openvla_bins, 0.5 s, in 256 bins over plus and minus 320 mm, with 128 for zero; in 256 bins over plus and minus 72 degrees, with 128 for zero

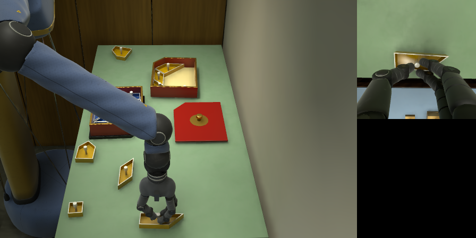R -68 314 1377, -2 79 61, 100 2 0, 6, tips 0 -16 176, 15 16 178, -15 9 178. Base. Camera 1955, 2 -78 -62

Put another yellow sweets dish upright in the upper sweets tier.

128 121 123 128 128 128 0 128 129 128 128 127 128 128 128 128 128 128 128
